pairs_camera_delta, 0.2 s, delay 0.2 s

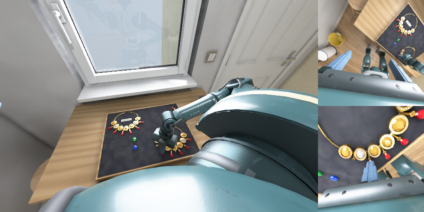R 19 236 561, -10 85 53, 90 30 -31, 0. L -344 21 160, 0 72 69, 77 -44 46, 110. Base. Head -39 44. Camera 1402, 0 -72 -69

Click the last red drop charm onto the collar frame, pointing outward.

R: position x=+1 y=-7 z=-5 rotation rx=+0.0 ry=+0.3 rz=+0.4 grip=+23 | L: position x=+0 y=+0 z=+0 | base forward=+0 left=+0 turn_left=+0.0 | head pan=+0.1 tilt=+0.0
